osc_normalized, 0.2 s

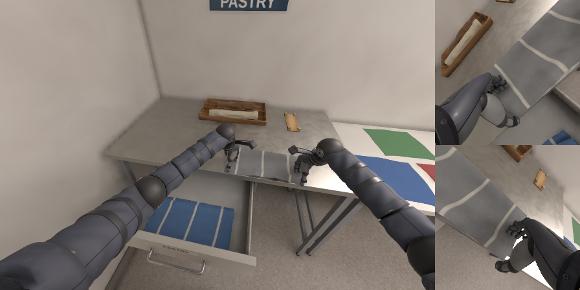R 659 -235 885, -19 -1 -98, 98 3 -19, 71, tips 15 4 124, 21 89 126, 4 90 125, -13 90 121, -28 91 108. L 674 60 885, -18 3 -98, -97 17 18, 70, tips 15 -4 124, 21 -89 125, 4 -90 125, -12 -89 122, -28 -92 108. Base. Head 11 40. Camera 132 17 1450, 75 15 -64, 20 -98 0

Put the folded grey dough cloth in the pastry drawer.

[-0.068, -0.001, 0.001, 0.000, 0.000, 0.000, -0.47, 0.000, 0.000, 0.000, 0.000, 0.000, 0.000, 0.001, -0.009, 0.005, 0.000, 0.000, 0.000, 0.000, 0.000, 0.000, -0.078, 0.000, 0.000, 0.000, 0.000, 0.000, -0.48, 0.000, 0.000, 0.000, 0.000, 0.000, 0.000, 0.000, 0.000, 0.000, 0.000, 0.000, 0.000, 0.000, 0.000, 0.000, 0.000, 0.000, 0.000, 0.000, 0.000]
